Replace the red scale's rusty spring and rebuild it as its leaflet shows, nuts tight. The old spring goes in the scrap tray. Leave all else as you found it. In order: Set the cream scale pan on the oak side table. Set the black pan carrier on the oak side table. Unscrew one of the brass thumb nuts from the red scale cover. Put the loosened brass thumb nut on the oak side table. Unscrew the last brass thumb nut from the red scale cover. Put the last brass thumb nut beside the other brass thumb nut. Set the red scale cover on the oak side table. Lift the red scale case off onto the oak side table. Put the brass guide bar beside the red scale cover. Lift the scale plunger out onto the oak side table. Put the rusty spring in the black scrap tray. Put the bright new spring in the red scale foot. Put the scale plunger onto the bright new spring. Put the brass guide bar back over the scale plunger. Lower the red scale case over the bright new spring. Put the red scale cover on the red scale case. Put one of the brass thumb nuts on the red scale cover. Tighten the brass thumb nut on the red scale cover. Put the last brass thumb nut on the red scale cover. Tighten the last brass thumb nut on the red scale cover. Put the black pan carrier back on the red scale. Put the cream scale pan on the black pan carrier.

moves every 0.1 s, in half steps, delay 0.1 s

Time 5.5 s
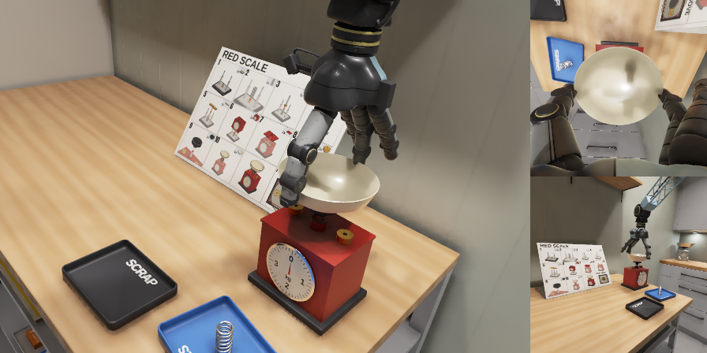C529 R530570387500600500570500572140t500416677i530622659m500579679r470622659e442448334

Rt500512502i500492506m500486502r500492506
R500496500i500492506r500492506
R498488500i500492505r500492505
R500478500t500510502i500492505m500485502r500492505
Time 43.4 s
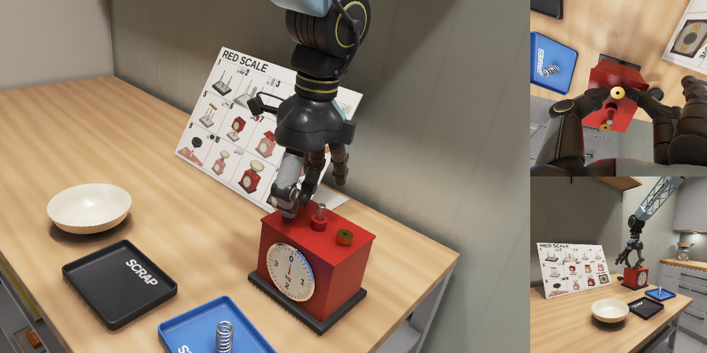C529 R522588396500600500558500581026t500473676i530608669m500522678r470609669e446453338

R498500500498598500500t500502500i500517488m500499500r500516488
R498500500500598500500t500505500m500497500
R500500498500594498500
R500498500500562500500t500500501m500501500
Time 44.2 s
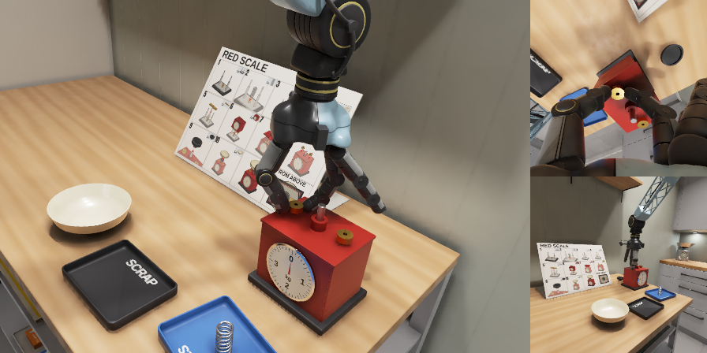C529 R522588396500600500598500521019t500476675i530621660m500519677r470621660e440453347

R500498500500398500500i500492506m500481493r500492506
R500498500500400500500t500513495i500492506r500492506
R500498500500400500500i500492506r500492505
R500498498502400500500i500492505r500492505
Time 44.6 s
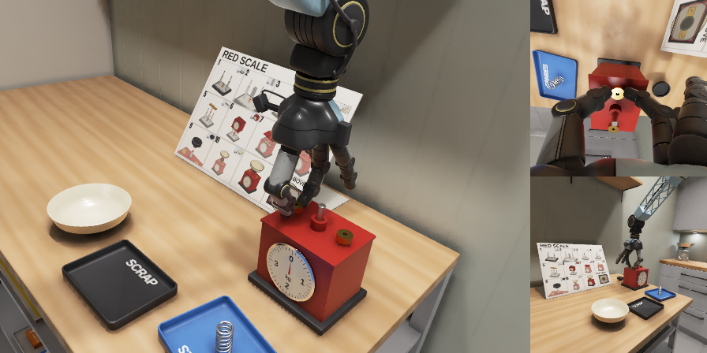C529 R522588396500600500559500581018t500477675i530612667m500518677r470612667e445453340

R500500500502400502500r500492505
R500500500500414502500t500509497i500498501m500488495r500496502
R502500500500450500500t500502499i500504497m500497499r500502499
Rt500499500i500505497m500500499r500505497
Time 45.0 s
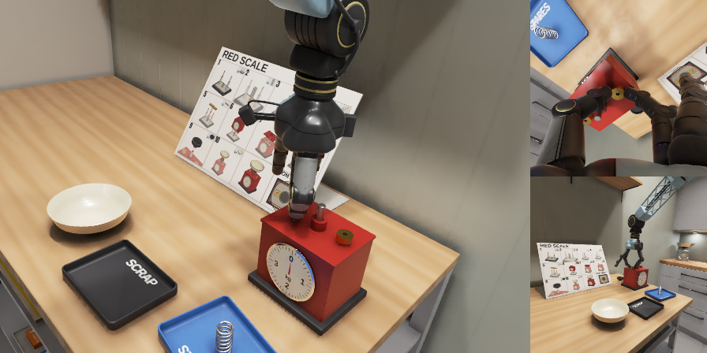C529 R521588396500600500498500600018t500477675i530606671m500518677r470604672e449453333

Rt500499500i500504498m500501500
Rt500499500
Rt500499500m500501500
Rt500498500m500502500
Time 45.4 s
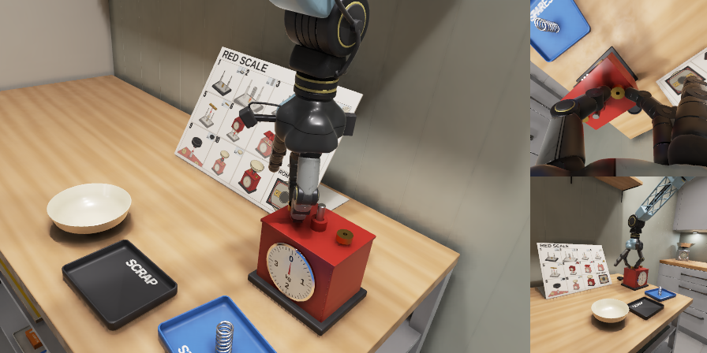C529 R522588396500600500496500600022t500475675i530612668m500520677r470609669e450453332

R500500500500514500500t500498500
R500500500500548500500m500501500
R500498500500580500500i500506496m500502500r500507495
R498498500498596500500m500503501r500511492e481496528
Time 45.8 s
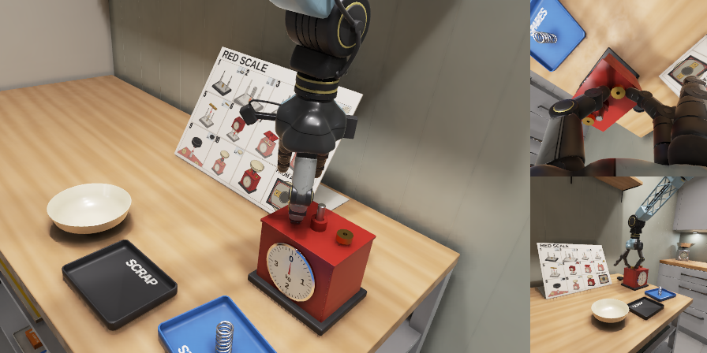C529 R522588396500600500526500597026t500473675i530612668m500522677r470610668e448453335

R500500500498600500500r500512491
R500500498498600500500i500505496m500502501r500509493
R500500500500598500500i500510491r500506495
R500498500500598498500t500503500m500497500
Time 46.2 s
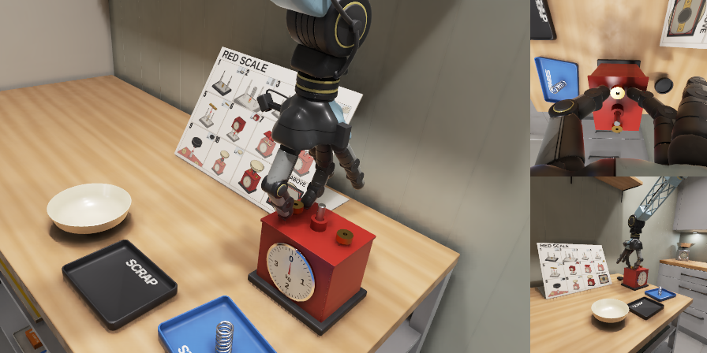C529 R522588396500600500578500563028t500473675i530616665m500524678r470622659e445453340

R502500498500598498500t500504500m500495500r500502498
R500500500500580500500
R500500500500542500500t500501499i500505495m500498499
R500500500500492500500t500505498i500503498m500493497r500496503
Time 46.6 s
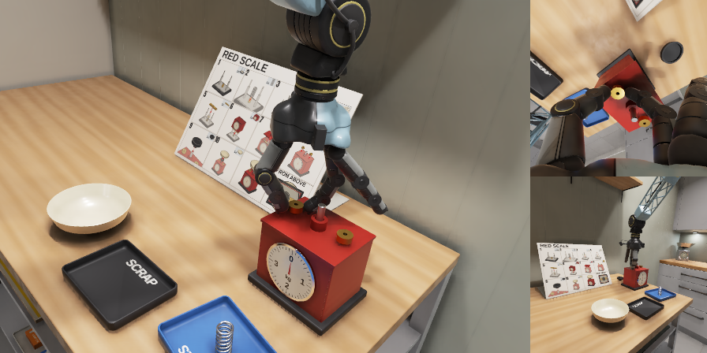C529 R522588396500600500600500506022t500475676i530619662m500520678r470624657e440453347

R500500500500442500500t500509496i500499501m500486494r500493506
R500500500500410500500t500507498i500494505m500490497r500493506
R500500500500400500500t500507498i500491507m500489496r500492506
R498498500500400500500t500509497i500491507m500488495r500492506
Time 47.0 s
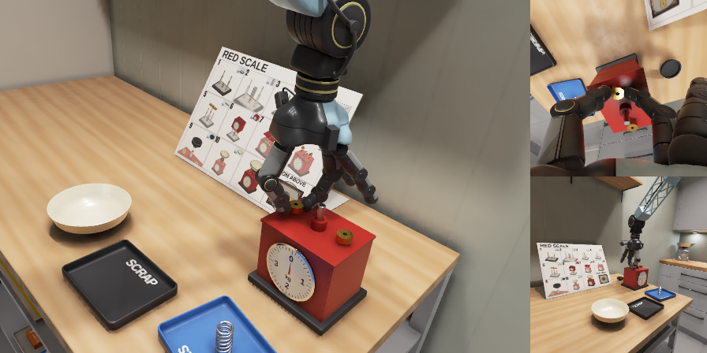C529 R522588396500600500588500547019t500476675i530617664m500518677r470618662e442453344

R500498500500400500500t500510497i500494504m500485494r500492506
R500498500500400502500t500511496i500496503m500483493r500492505
R500498500500400502500r500492505
R500500500502402500500t500512497i500497502m500484494r500493504
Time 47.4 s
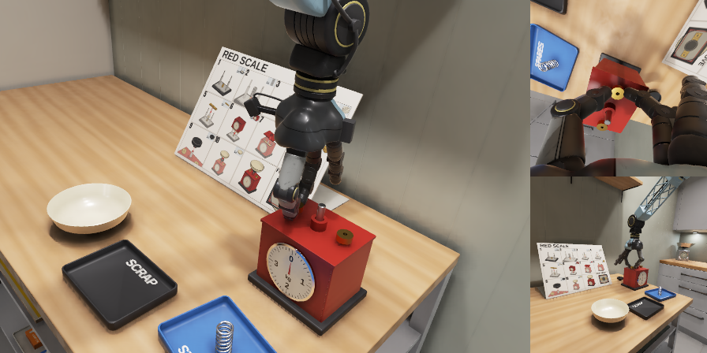C529 R522588396500600499527501596018t500476675i530610669m500518676r470607670e448453336

R500498500502430500500t500505499i500499501m500493498r500500501
R500498500500468500500t500499500i500501499m500501500r500505497
hold
R500500500500504500500t500499500r500504497
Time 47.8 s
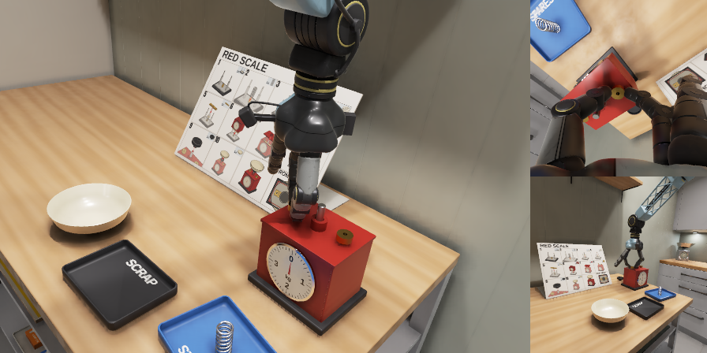C529 R521588396500600500495500600021t500475675i530607671m500519677r470609670e450453333

R502500500500532500500t500499500m500501500
R502500500500568500500i500505497r500506496e490498517
R500500500500592500500r500505496
R500500498500598500500r500504497
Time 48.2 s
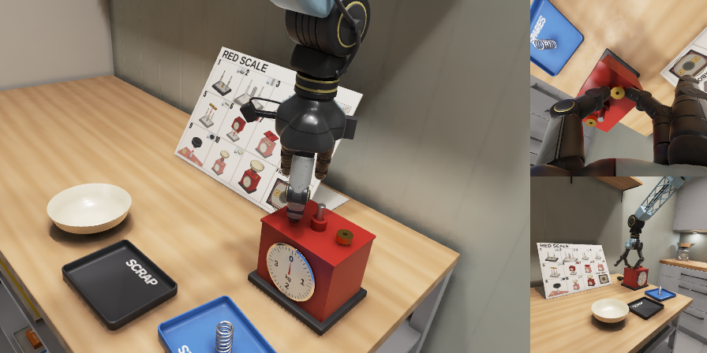C529 R522588396500600500526500597023t500474675i530606671m500521677r470609670e449453335

R500500500500600500500i500502498r500504497
R498500500498600500500i500501499r500503498
R500498500498598500500t500499501i500516487m500500501r500516487
R500500500498598498500t500500501
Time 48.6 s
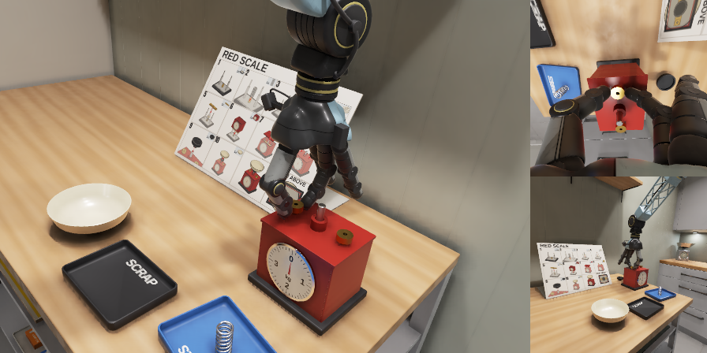C529 R522588396500600500583500556024t500474675i530606672m500521677r470609670e444453341

R500500500500594498500t500506499i500515488m500492498r500512491
R498500500500562500500t500502500i500509492m500499500r500508493
R500498498500520500500m500499500
R500500498500466500500t500505498i500504496m500491497r500501499
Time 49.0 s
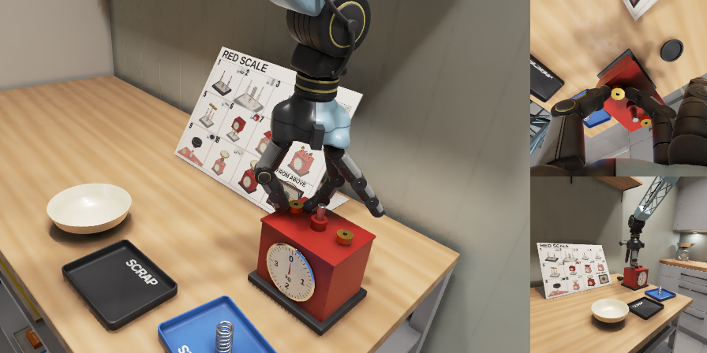C529 R522588396500600500600500505022t500475676i530619662m500520678r470622659e440453348

R500500500500422500500t500511496i500500499m500483493r500494505
R500500500500402500500t500514495i500496503m500479492r500493506
R500500500500398500500i500495504r500492506
R500498500502400500500t500514495i500496503r500492506
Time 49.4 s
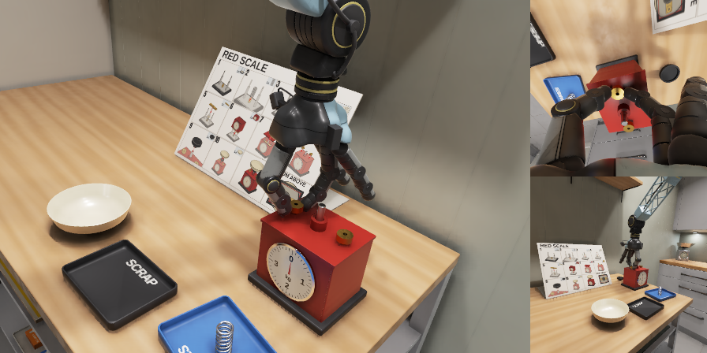C529 R522588396500600500584500555018t500476675i530613666m500518677r470618662e442453344

R500498500502400502500i500497502r500492506
R500498500500400502500m500481492r500492505
R500500500500400500500i500499501r500492505e526506461
R500498500500412500500t500509497m500487495r500496502
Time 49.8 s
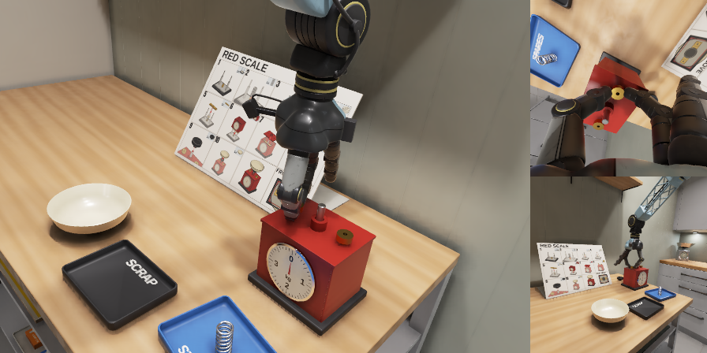C529 R521588396500600500527500596018t500477675i530607671m500518677r470609669e447453337

R500498500502450500500t500502499m500497499r500503498
Rt500499500m500499500r500506497
Rt500499500m500501500
R502500500500514500500t500499500
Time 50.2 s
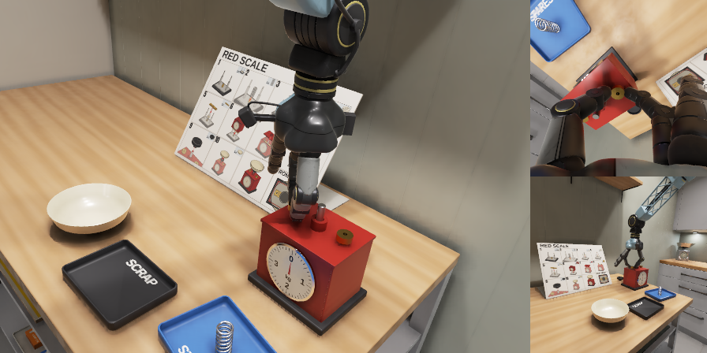C529 R521588396500600500495500600021t500475675i530608670m500519678r470611668e450453332

R502500500498550500500t500499500m500501500
R500500500498582500500t500497500m500502500r500501499
R498500500500598500500t500498500
R500500498500598500500t500499500r500503498
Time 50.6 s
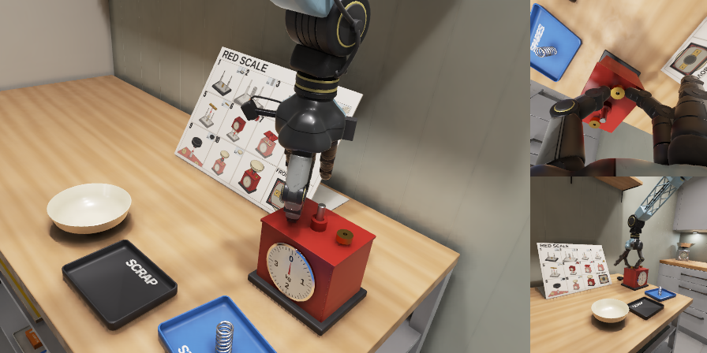C529 R522588396500600500535500594024t500473676i530608670m500521678r470611668e448453335

R502498498498598500500i500506495m500503500r500505496
R500500500498598500500i500513490m500501500r500512490
R500500500500598498500t500503500i500516487m500497500r500513489
R500500500500598498500t500504500
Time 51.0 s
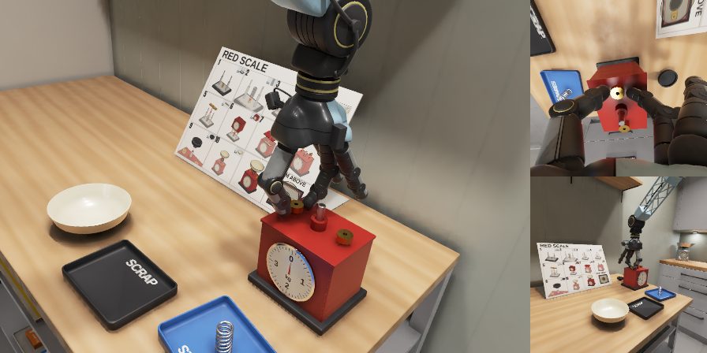C529 R522588396500600500587500549027t500473676i530616664m500523678r470614666e443453342

R500500500500580500500t500504500
R500500500498542500500t500501499i500502499m500498499r500505495
R500500500500494500500t500505498i500496503m500491497r500502499
R500500500500444500500t500510496i500493506m500483493r500498502
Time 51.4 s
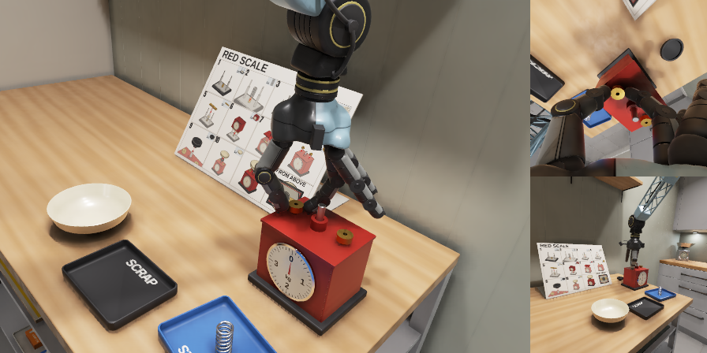C529 R522588396500600500600500506022t500475676i530625657m500520678r470620661e439453348

R500500500500410500500t500513495i500490508m500481492r500494505
R500498500500398500500t500514495i500493505m500481492r500492506e526498459
R500498500502398500500i500495503r500492506
R500498498502400502500t500513496i500498501r500493505
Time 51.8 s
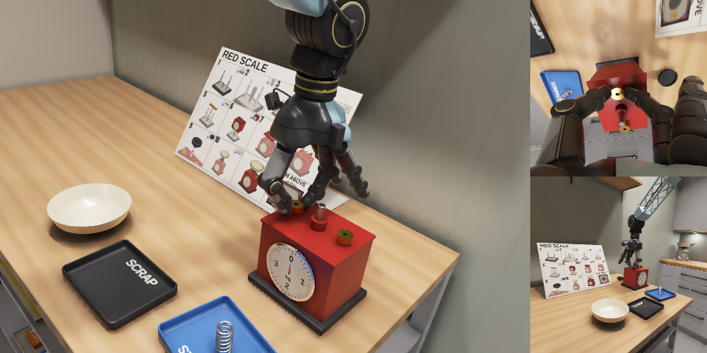C529 R522588396500600500578500562018t500476675i530609669m500518677r470614666e443453343

R500498500500400500500i500501499r500492505
R500498500500402500500
R500498500500402500500t500512496i500505497m500483493
R500498500500430502500t500505498i500502499m500492497r500501499
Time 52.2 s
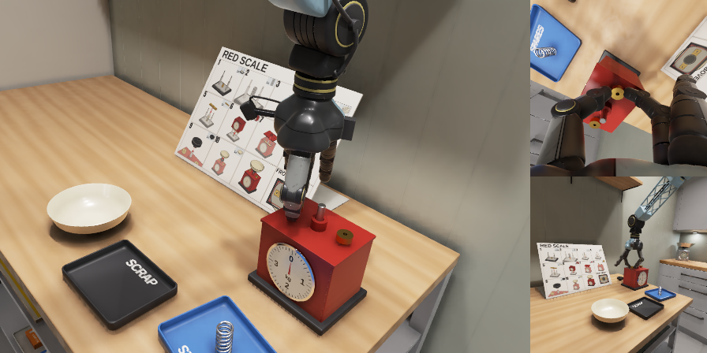C529 R521588396500600500518500598018t500477675i530604673m500518677r470606671e448453335

Rt500499500i500501500m500499500r500504498
Rm500501500
Rt500499500
Rt500499500i500498501m500501500
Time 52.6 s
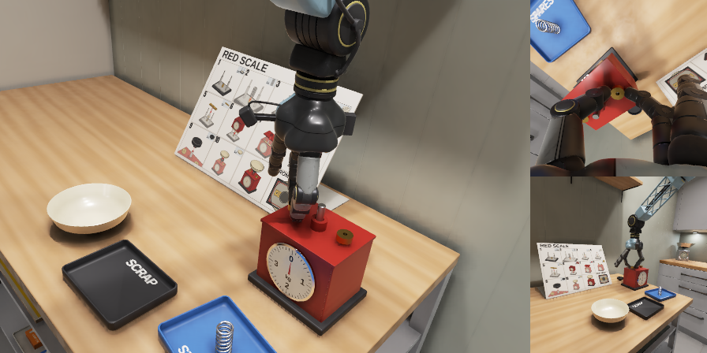C529 R521588396500600500496500600022t500475675i530604673m500520677r470610669e450454332

Rt500498500i500501500m500502500r500502499
R500500500500502500500
R500500498500528500500i500501500
R500500498500566498500i500510493m500503500r500505496
R500500500500592498500i500514490
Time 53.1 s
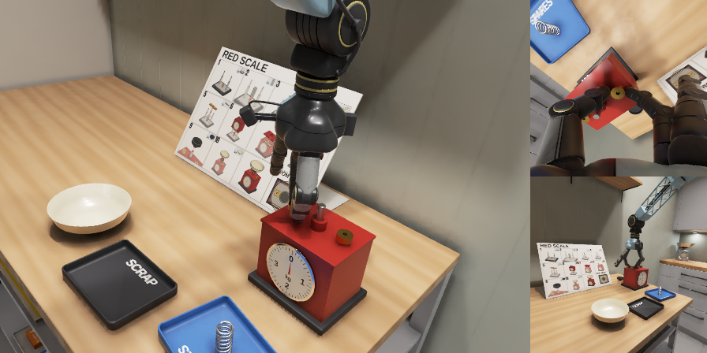C529 R522588396500600500503500600025t500473675i530605672m500522677r470610669e450454333

R500500502500598500500
R500500500500598500500i500507494r500513490
R500500498498598500500i500506495m500501501
R498500500498598500500t500501501i500508493m500499501r500513489
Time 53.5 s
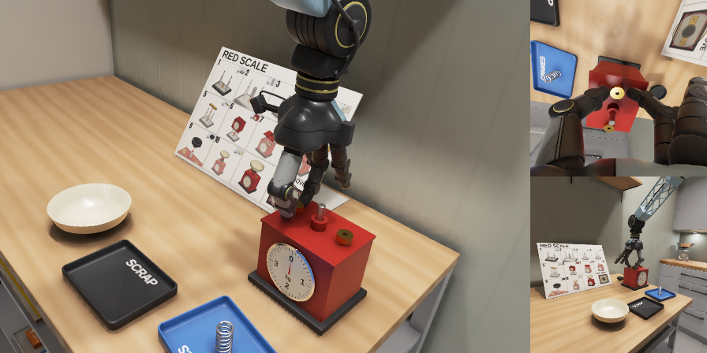C529 R522588396500600500565500576028t500473675i530617664m500524677r470612667e445453340

R500500500500598500500t500504501m500496501
R500500500500594500500m500495500
R500498500500562500500t500501500m500499500
R500500502500520498500t500503498i500499500m500495498r500503498
